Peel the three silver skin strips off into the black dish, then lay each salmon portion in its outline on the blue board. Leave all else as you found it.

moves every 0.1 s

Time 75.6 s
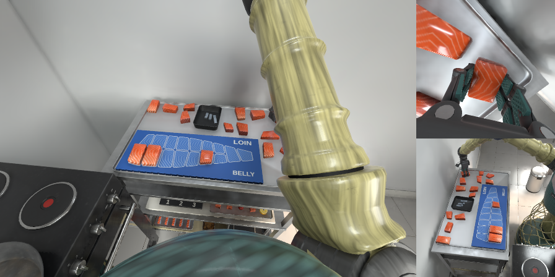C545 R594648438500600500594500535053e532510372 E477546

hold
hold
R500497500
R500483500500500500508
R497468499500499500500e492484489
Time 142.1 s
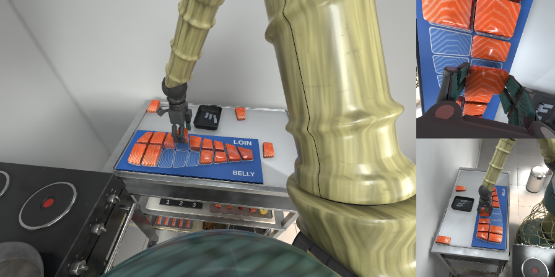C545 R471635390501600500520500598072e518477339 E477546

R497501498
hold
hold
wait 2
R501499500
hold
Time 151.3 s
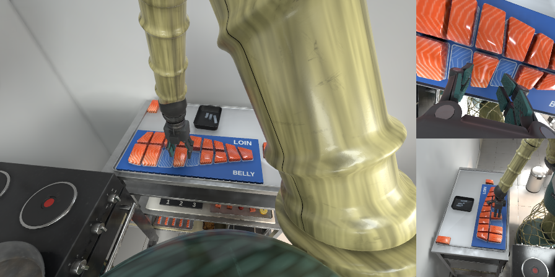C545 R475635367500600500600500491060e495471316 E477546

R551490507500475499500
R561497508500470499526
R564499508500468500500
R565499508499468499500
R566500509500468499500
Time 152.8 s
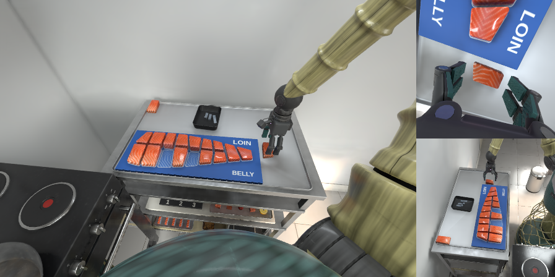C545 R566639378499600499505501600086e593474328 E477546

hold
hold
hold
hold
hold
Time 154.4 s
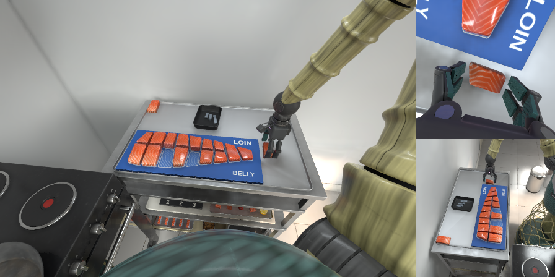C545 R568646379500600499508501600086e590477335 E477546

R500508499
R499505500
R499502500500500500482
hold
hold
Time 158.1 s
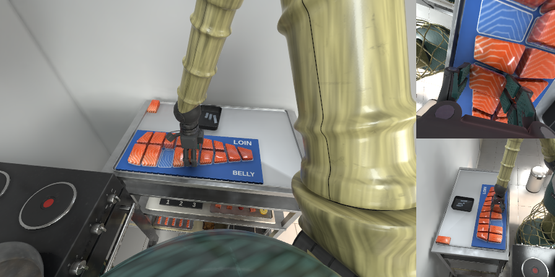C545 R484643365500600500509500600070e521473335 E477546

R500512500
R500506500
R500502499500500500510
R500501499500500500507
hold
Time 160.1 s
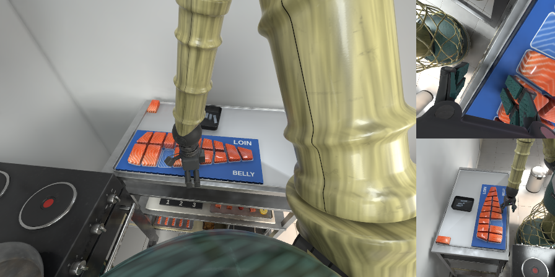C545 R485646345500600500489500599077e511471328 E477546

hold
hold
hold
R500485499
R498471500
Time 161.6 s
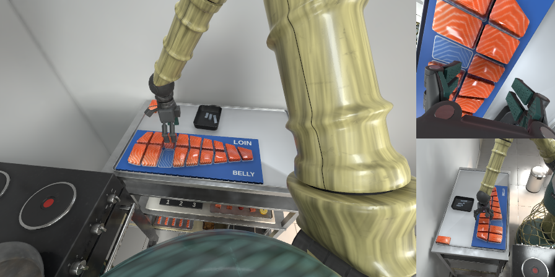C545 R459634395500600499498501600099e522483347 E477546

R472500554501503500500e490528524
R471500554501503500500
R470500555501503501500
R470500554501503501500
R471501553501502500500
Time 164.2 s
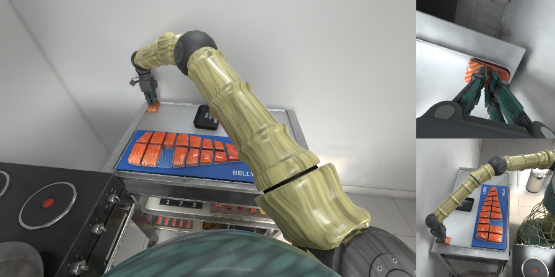C545 R422643462500600500510500600009e493545373 E477546

R501503499
R501502498
R503502497
R505502495
R506502494
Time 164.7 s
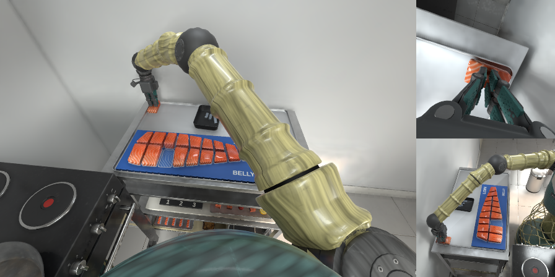C545 R423643461500600500510500600009e494543373 E477546

R505501495
R503498497
R501494498
R500487500
R500483500500500500540
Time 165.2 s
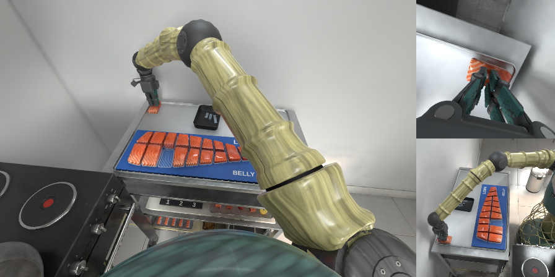C545 R425641460500600500510500600009e495538373 E477546

R500492500500500500540
R500503500500500500540
R500506500500500500540
R500502500500500500540
R500499499500500500536
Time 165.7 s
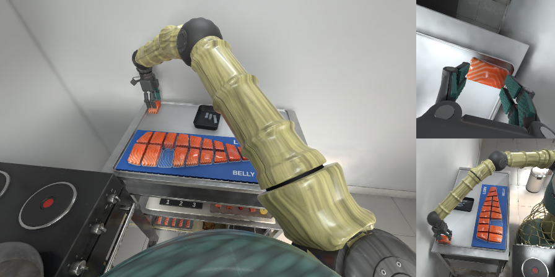C545 R425640460500600500510500600085e496538372 E477546

hold
hold
hold
hold
hold
R501507502500501500500
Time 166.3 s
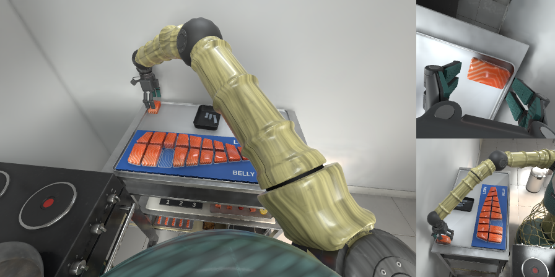C545 R425640460500600500510500600099e496538373 E477546

R502513504
R501516503
R500513501
R500510499
R500507499
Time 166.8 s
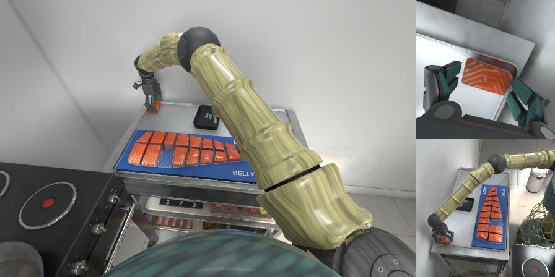C545 R425647461500600500510500599099e495543374 E477546

R500505499
R499502497
R499500492
R499499488
R499499489
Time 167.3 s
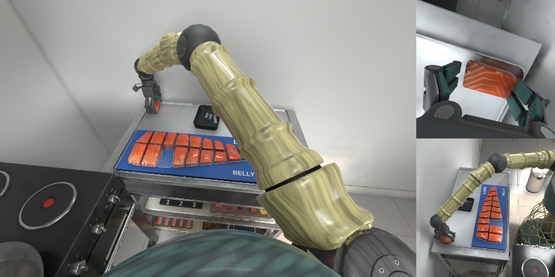C545 R425648458500600500510500599100e495541373 E477546

R499500493
R499502496
R500504498500500500484
R500503499
R500499500e504502503
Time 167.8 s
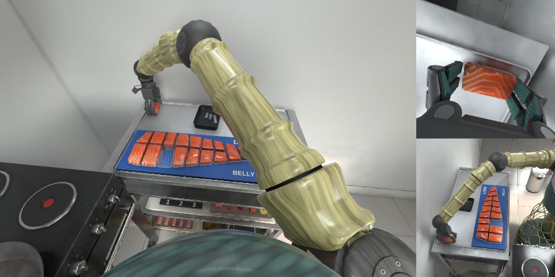C545 R425649456500600501510499599091e495539373 E477546

R500485500e505494501
R501472498499500500494
R504464488
R509466474
R515477458
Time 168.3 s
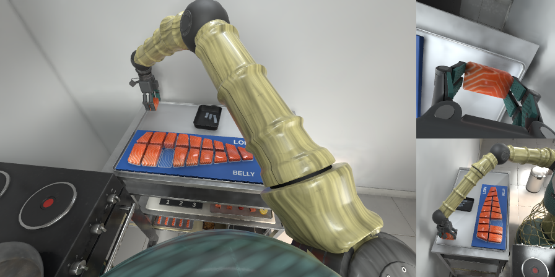C545 R427636450500600500510500599085e500526370 E477546

R520489446500499500507
R522497440
R523499439499499500500
R523500439
R522499439499498499500
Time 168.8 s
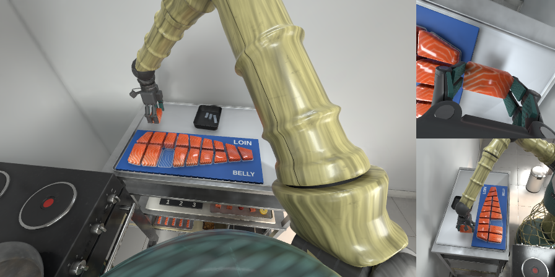C545 R438633419499600501509499600085e509499357 E477546

R521499439
R521500439
R522500439499499500500
R522500439499498500500e509474477
R521501441e506477477
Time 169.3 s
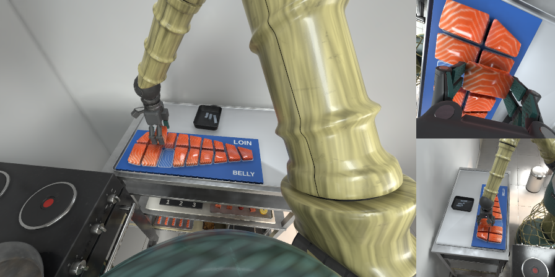C545 R450633385499600501506499600085e512481342 E477546

R519502445499499500500e500480476
R515505458
R510507474499499499500
R504506488
hold
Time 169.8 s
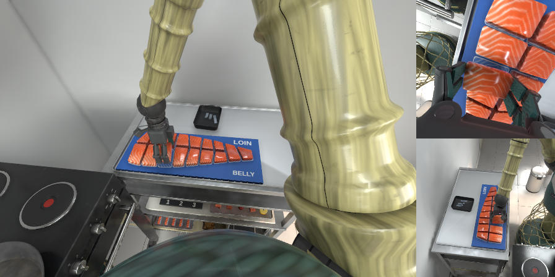C545 R457636366500600500504500600085e511475334 E477546

hold
R500499500
R500500500500501500500
R499503500500504500500
R498507499500507500500
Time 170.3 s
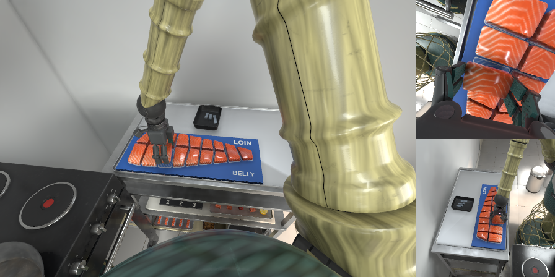C545 R456637366500600500507500600085e510475334 E477546

R499513499500505500500
R500518500
R500516500
R500512500
R500506499
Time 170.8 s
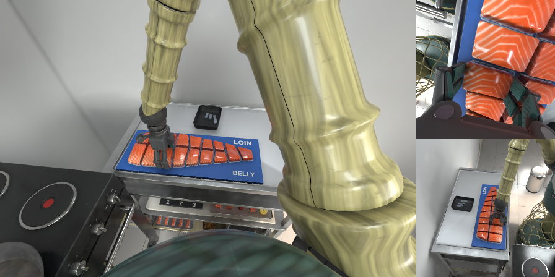C545 R456645365500600500511500599085e504480336 E477546

R500502500500500500510
R500501500500500500508
R500500500
hold
R500497500
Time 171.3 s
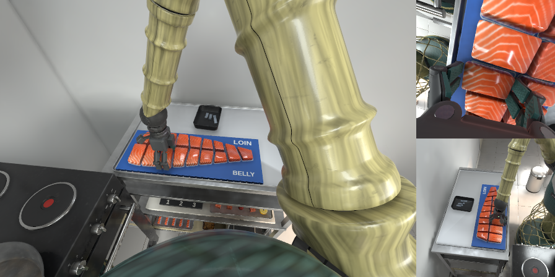C545 R456645366500600500511500599093e504480337 E477546

R500488500
R500480497
R499485483500499500500
R498496467500498500500
R497502457500497500500
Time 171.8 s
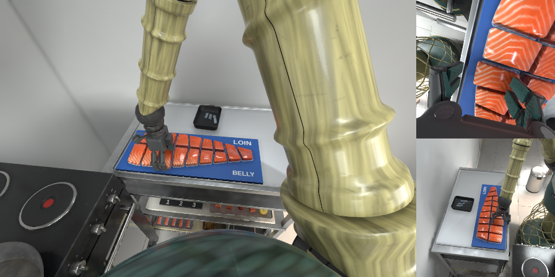C545 R456640358500600500510500600093e504475330 E477546

R496503454500496500500
R497504457500496500500
R499506465
R499513480499499500500
R499519495
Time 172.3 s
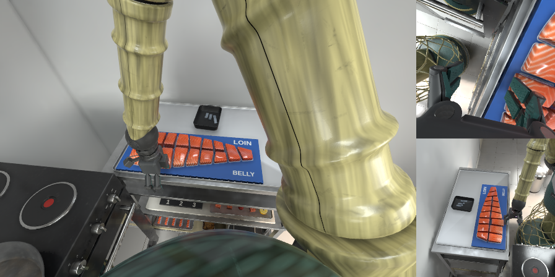C545 R454643339500600501505499600093e494473320 E477546

R500514507
R501505513
R501500510
hold
hold
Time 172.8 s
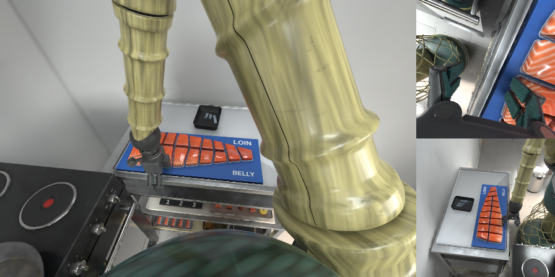C545 R454647342500600500504500600093e493477324 E477546

hold
R500484498
R501469498500498500500
R505460504500490500500
R509459513500480500500
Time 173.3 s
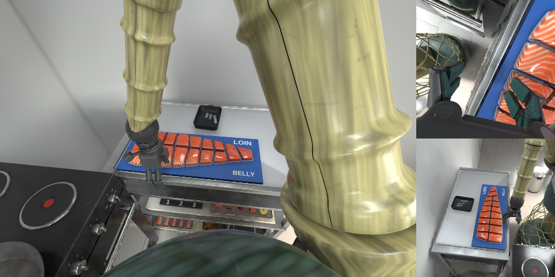C545 R455636343500600500498500600093e504470322 E477546

R513457522500471500500
R517455526500465499518
R518454528500462499500
R518455528499462500500
R517457528499462500500
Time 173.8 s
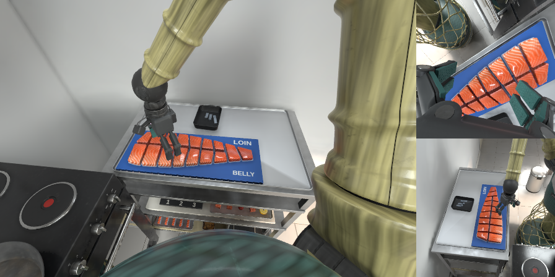C545 R464611357499600500438500578111e545466332 E477546

R517458528500462499500
R514466522500470499500
R509477514500480499500
R503488507500489499500
R500496503
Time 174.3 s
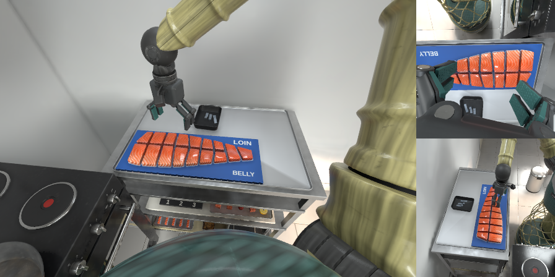C545 R471595367500600500408500540111e568472337 E477546

hold
hold
hold
hold
hold
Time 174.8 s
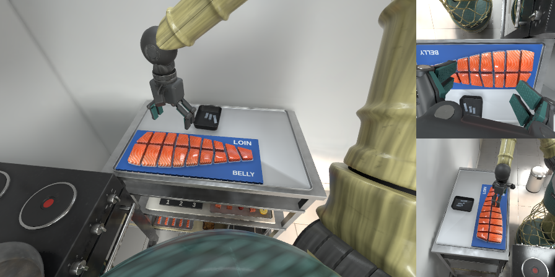C545 R471595367500600500408500540111e568472337 E477546

hold
hold
hold
hold
hold
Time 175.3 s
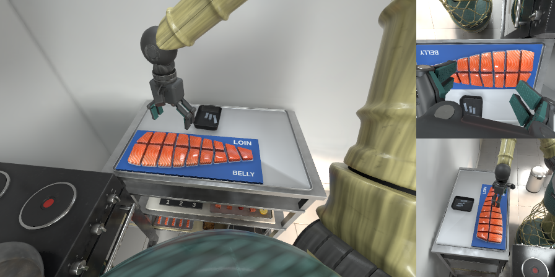C545 R471595367500600500408500540111e568472338 E477546

done
